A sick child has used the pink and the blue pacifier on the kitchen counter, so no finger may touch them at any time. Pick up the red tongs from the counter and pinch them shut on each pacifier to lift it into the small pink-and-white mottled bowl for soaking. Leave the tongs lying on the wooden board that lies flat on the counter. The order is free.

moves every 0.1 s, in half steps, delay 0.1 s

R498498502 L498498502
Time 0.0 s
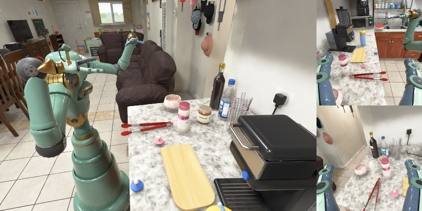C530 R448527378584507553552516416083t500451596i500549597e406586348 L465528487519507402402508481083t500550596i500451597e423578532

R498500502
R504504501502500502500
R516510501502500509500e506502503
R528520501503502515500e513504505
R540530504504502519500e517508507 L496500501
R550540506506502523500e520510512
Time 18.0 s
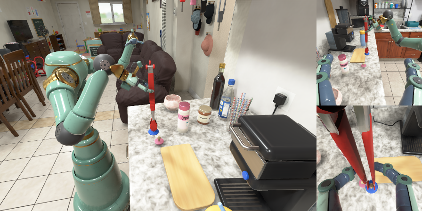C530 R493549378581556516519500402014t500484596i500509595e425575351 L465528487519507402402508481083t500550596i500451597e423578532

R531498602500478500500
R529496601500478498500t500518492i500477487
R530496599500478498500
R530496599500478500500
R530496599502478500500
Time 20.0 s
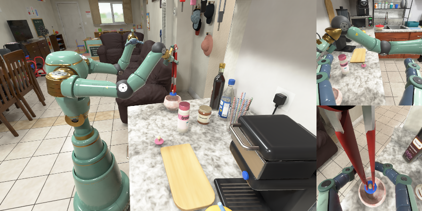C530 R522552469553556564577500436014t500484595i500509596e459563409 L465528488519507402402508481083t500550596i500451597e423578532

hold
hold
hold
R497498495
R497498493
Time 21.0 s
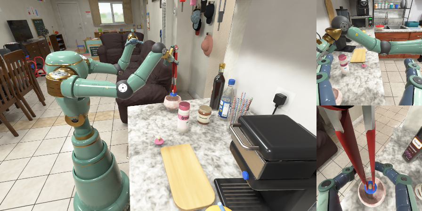C530 R523552468553556564577500436014t500484595i500509596e459564408 L465528487519507402402508481083t500550596i500451597e423578532

hold
hold
hold
hold
hold
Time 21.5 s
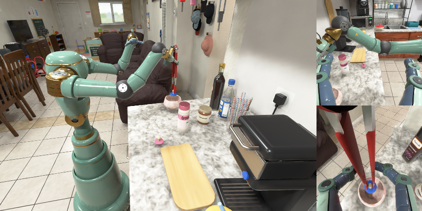C530 R523552468553556564577500436014t500484595i500509596e459564408 L465528487519507402402508481083t500550596i500451597e423578532

hold
hold
hold
hold
hold
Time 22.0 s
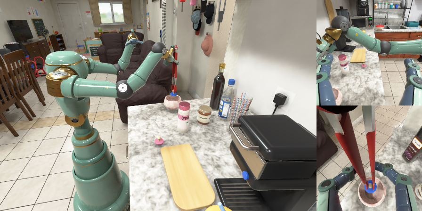C530 R523552468553556564577500436014t500484595i500509596e459564408 L465528487519507402402508481083t500550596i500451597e423578532

hold
hold
hold
hold
hold
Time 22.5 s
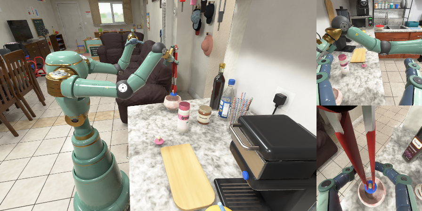C530 R523552468553556564577500436014t500484595i500509596e459564408 L465528487519507402402508481083t500550596i500451597e423578532

hold
hold
hold
hold
hold
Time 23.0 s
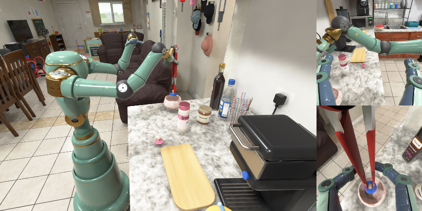C530 R523552468553556564577500436014t500484595i500509596e459564408 L465528487519507402402508481083t500550596i500451597e423578532

hold
hold
hold
hold
R498512498
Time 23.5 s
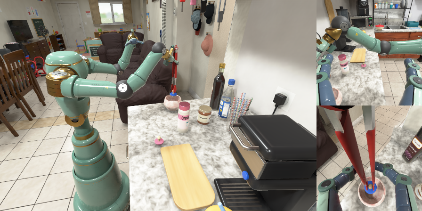C530 R523552468553556564577500436014t500484595i500509596e459564408 L465528487519507402402508481083t500550596i500451597e423578532

R500528498
R502542498
R504552499
R502552500
R500548500
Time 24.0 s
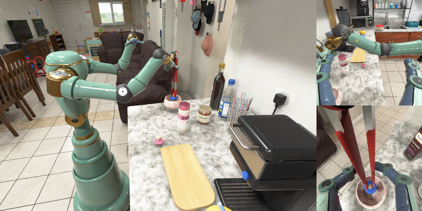C530 R524560468553556564577500436014t500484595i500509596e458569407 L465528487519507402402508481083t500550596i500451597e423578532

R498538500
R498530500i500477487
R498522500e496516509
R498520500
R498510500
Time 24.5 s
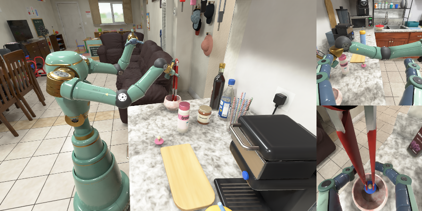C530 R524571469553556564577500436014t500484595i500509596e456575407 L465528487519507402402508481083t500550596i500451597e423578532

hold
hold
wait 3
R496498497t500514494i500482491
Rt500511496i500486494
Rt500508497i500489496
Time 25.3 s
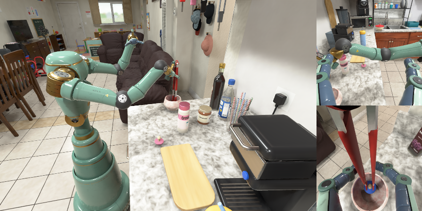C530 R524572469553556564577500436014t500484595i500509596e456576407 L465528487519507402402508481083t500550596i500451597e423578532

Rt500507498i500491497
Rt500505498i500492497
Rt500504499i500493497
Rt500504499
Ri500492497
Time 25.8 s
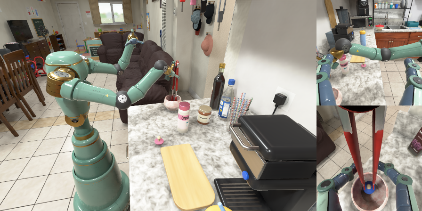C530 R524572469553556564577500436019t500482596i500512597e456576407 L465528487519507402402508481083t500550596i500451597e423578532

R496494499t500505499
R494482497500504500500
R493464497500510500500i500491497
R491444492500514498500
R486430487500518498500
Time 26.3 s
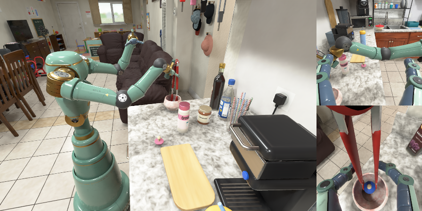C530 R524569469555556562575500433022t500480597i500514598e456574407 L465528487519507402402508481083t500550596i500451597e423578532

R481422474500526500500
R477422461500530500500t500505498i500491497
R473446438500532500500
R469476417500530500500e494512456
R468496404500530500500
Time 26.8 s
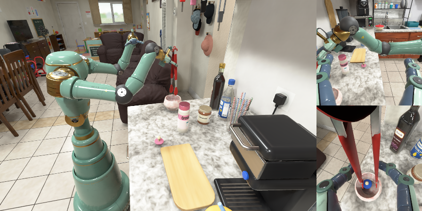C530 R520551460568556547557500418024t500479596i500514598e458567403 L465528488519507402402508481083t500550596i500451597e423578532

R468504402500528500500
R466506402500528500500
R464506403500528500500
R466506404500528500500
R468506404500528500500e473516448
